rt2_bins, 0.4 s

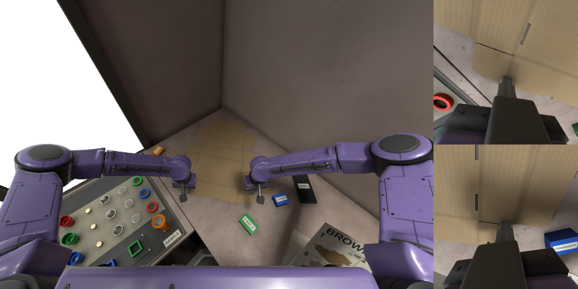R 416 -161 15, 0 0 -100, 16 -99 0, 0. L 421 136 15, 0 0 -100, -5 -100 0, 0. Base. Head 0 52. Camera 124 1 736, 62 0 -79, 0 -100 0

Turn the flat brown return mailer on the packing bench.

0 121 110 128 128 128 149 254 92 109 128 128 128 150 255 128 128 128 128 128
